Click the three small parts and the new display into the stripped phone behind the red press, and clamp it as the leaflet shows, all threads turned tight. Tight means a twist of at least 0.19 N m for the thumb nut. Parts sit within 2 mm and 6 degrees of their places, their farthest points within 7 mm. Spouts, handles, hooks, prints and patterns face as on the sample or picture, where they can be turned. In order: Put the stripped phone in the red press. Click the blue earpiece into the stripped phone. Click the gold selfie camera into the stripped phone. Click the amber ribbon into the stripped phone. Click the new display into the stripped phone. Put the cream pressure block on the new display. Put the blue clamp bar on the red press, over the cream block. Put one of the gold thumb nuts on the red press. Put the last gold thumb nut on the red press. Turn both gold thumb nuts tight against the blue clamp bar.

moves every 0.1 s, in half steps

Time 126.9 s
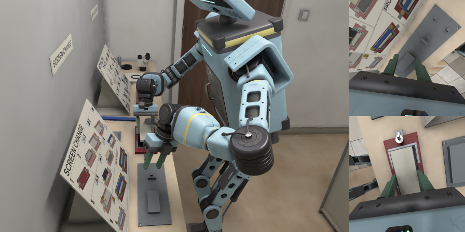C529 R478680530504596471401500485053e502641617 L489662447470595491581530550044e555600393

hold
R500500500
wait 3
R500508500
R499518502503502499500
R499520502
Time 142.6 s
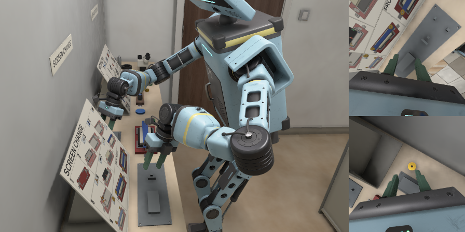C529 R430676514473590467423500564045e487629599 L489662447470595491581530550044e555600393

R455548481502512501500
R472536488502506501500
R487522495
hold
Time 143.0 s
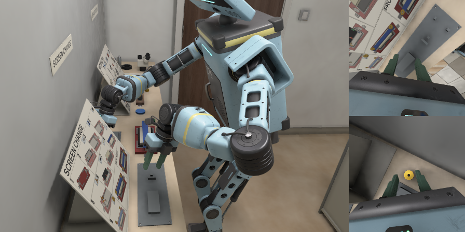C529 R425682512471591469426500568045e487628590 L489662447470595491581530550044e555600393

R500500500499500502500
hold
hold
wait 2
R498514503
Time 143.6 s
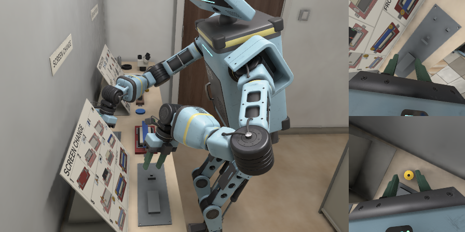C529 R425682512471590469426499568045e487629591 L489662447470595491581530550044e555600393

R497528505501500498500
R498532503
R499524502
R501522503
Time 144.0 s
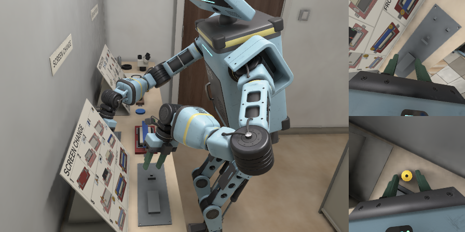C529 R424688513471591469426500568045e488630590 L489662447470595491581530550044e555600393

R500520500
hold
R500506500500500500478
hold
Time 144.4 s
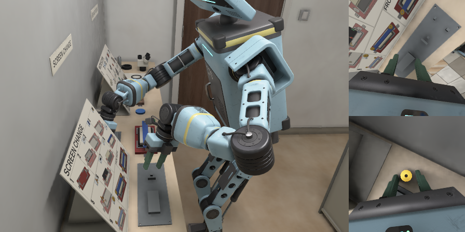C529 R424690513470590469426499568042e489630589 L489662447470595491581530550044e555600393

hold
R506506494
hold
hold
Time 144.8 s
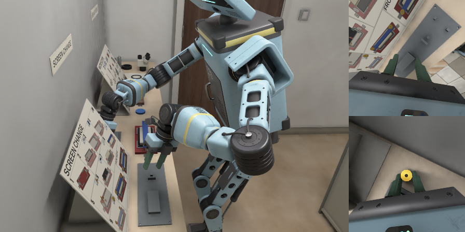C529 R424690513470590469426499568028e488630589 L489662447470595491581530550044e555600393

hold
R511482497
R523454497
R532422497500498500500
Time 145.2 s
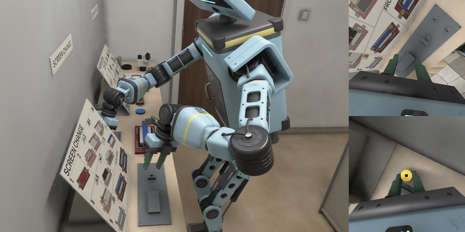C529 R427685513471591469426500568028e488630592 L489662447470595491581530550044e555600393

R546412496500496500500
R570426494500492500500
R590450492500488500500
R603476490501488498500
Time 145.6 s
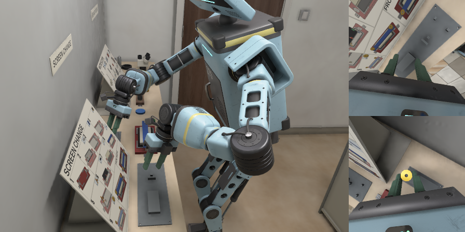C529 R444669511473590467422499562028e488630599 L489662447470595491581530550044e555600393

R607490490501488498500
R610500490500488500500
R610508490500488500500
R605514489501488498500
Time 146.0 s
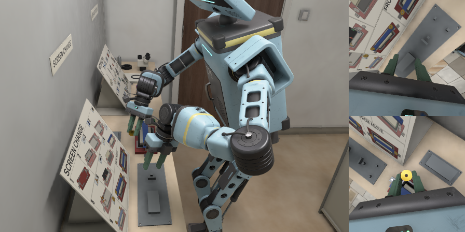C529 R468669509476590465417500555028e493635602 L489662447470595491581530550044e555600393

R594520489501488498500
R569528492
R540530495500496500500
R518518497
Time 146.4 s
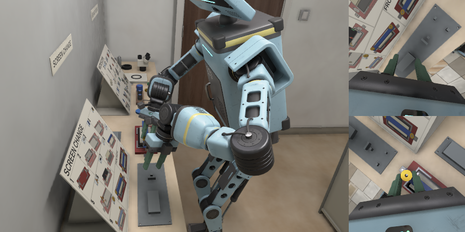C529 R480674507478591464414500551028e497640602 L489662447470595491581530550044e555600393

hold
R500500500
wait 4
R497506501
R496512500
